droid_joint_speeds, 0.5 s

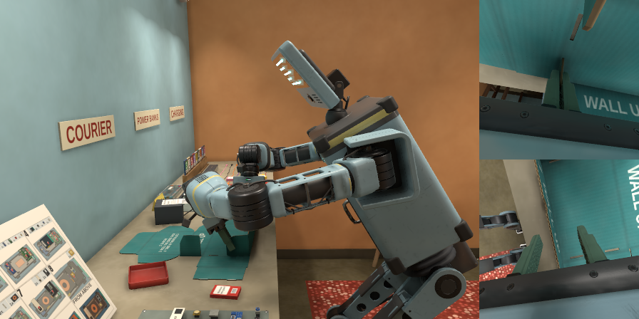R joints 101 36 -70 121 84 -78 -9, 423 -41 95, 1 46 -89, 100 -1 0, 54. L joints 109 27 -86 86 104 -103 61, 464 129 37, -47 0 -88, 0 -100 0, 3. Torso joints 362. Base. Camera 292 1267 494, 12 -98 -16, -99 -11 -4

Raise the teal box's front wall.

[-0.21, -0.10, -0.17, -0.06, -0.32, 0.17, 0.00, 0.84, 0.00, 0.00, 0.00, 0.01, 0.00, 0.00, 0.00, 0.96, 0.000, 0.000, 0.000, 0.000]
